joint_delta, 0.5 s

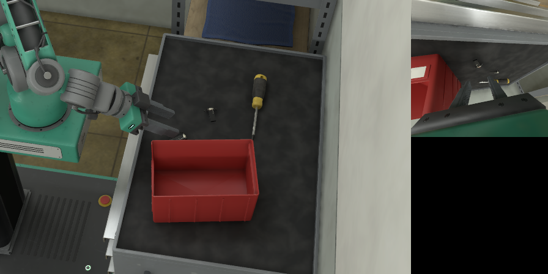R joints 57 -38 29 137 -54 23 -40, 413 -70 80, 72 26 -64, -33 94 0, 46. Torso joints 515. Camera 554 -1046 1409, -3 58 -81, 99 13 6

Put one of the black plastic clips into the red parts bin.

R447557554474545435440500
